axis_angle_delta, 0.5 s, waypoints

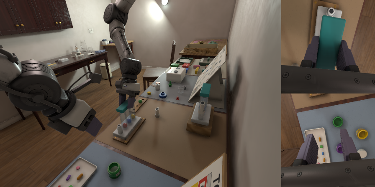R 8 -313 224, -1 42 -91, 100 2 0, 46. L -46 -71 133, 1 -43 -90, -100 -2 0, 35. Base. Camera 295 -486 470, -47 75 -47, 87 49 -8

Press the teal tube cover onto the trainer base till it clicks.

right position: 0.0 0.0 0.0; gripper: 4.2
left position: 0.0 0.0 -0.3; gripper: 5.4
base: 0.0 0.0 0.0
